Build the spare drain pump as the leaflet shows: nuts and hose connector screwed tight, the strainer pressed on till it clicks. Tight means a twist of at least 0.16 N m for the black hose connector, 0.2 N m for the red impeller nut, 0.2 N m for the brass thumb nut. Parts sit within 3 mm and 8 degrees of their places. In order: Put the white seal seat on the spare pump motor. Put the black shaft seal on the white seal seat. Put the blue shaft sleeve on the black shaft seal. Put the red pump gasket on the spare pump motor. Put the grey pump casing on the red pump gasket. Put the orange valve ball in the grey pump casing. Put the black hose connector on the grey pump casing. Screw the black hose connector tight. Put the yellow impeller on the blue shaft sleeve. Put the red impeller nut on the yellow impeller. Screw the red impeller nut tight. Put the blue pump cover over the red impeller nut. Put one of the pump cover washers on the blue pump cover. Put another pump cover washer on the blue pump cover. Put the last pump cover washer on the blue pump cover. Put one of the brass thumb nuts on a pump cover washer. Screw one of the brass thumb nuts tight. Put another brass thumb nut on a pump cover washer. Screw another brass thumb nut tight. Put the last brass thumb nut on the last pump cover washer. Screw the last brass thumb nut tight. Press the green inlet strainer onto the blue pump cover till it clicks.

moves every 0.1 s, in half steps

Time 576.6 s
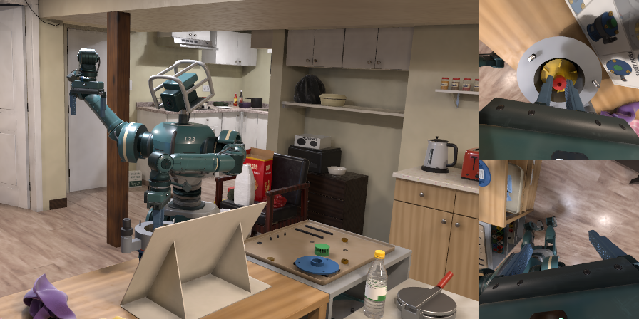C511 R358552709500600499402500521110e333529773 L443630613500600500480500402024e496582666

L499504498498606500500
L499504498498608500500
L499504498498608500500
L499504496498608501500
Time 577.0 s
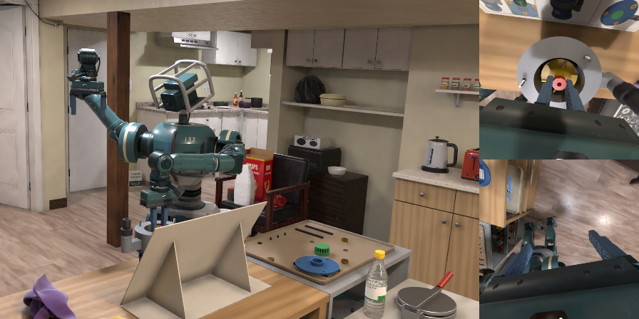C511 R358552709500600499402500521110e333529773 L444630614500600501417500445024e496582666

L499504496498608501500
L497504495498606501500
L497504495498606501500
L497504495498608501500
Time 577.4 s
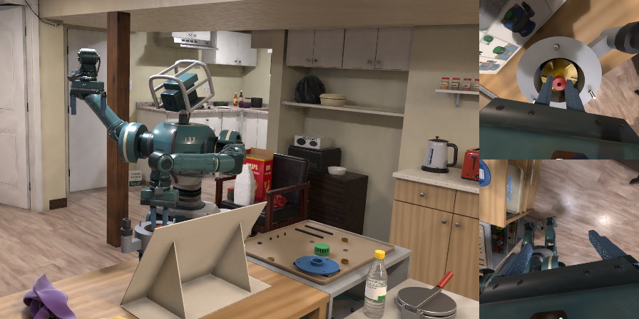C511 R358552709500600499402500521110e333529773 L444630614500600501402500519024e496582666

L497506495498608501500
L495506495498608501500
L495506497498608501500
L495506497498606501500
